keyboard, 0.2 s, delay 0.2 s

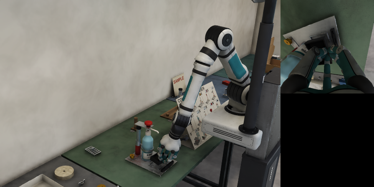R 144 893 1368, -28 95 12, -33 2 -94, 5, tips 0 -9 147, 13 -3 146, 8 10 146, -6 8 147, -9 -3 147. Base. Camera 943, 1 37 93, 100 -3 0

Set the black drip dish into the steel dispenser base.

> f2 w1 l1 x5
